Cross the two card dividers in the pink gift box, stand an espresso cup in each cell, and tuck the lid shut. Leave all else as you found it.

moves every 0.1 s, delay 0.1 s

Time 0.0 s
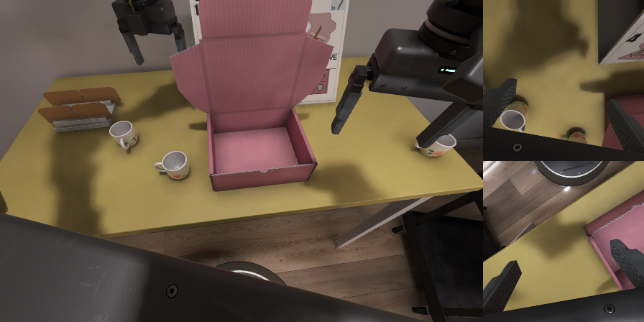C555 R550556299500600500402500522110e593464251 L451569370500600500598500478110e412491321

hold
R500498500 L500498500
R500493500e500493500 L500493500e500493500
R500486500e500486500 L500486500e500486500
R500479500e500479500 L500479500e500479500
R500474499e500477498 L500474499e501476499
R500472500e500476497 L500472500e501475499
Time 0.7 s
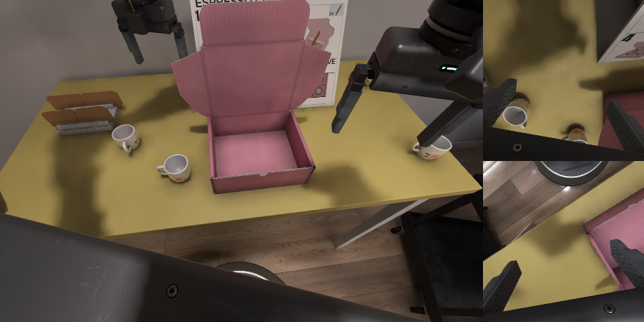C555 R550555299500600500402500522110e593463251 L451568370500600500598500478110e413491321

R500474500e500477498 L500474500e501476499
R500476500e500477499 L500476500e500477500
R500478500e500477500 L500477500e500477500
R500477500e500477500 L500477500e500477500
R500479500e500478501 L500478500e499478500
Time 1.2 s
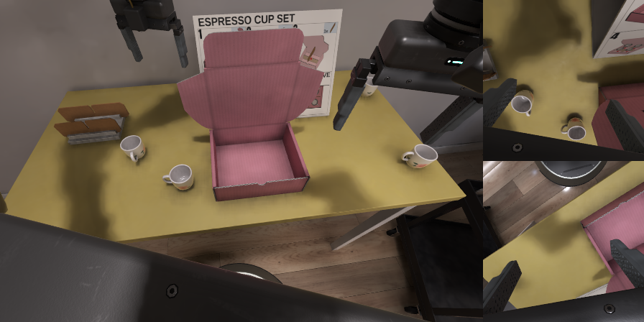C555 R550554299500600500402500522110e593463250 L451567370500600500598500478110e413490320

R500478499e500478501 L500478499e499478500
R500478500e500477501 L500478499e499478500
R500477500e500477500 L500478500e500477500
R500477500e500477500 L500477500e500477500
R500477500e500477500 L500477500e500477500
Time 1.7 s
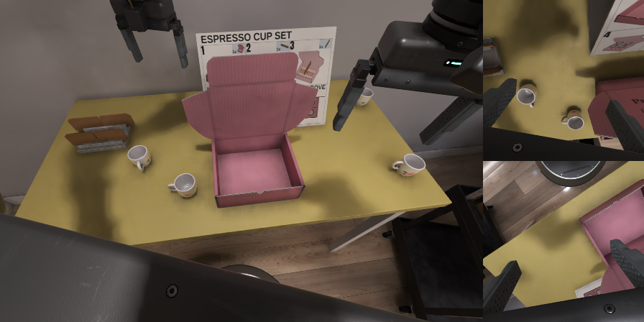C555 R550554299500600500402500522110e593463250 L451567370500600500598500478110e413491320

R500478500e500477501 L500478500e500478500
R500482500e501478503 L500481500e499479502
R500488500e501483504 L500488500e498484502
L500495500
hold
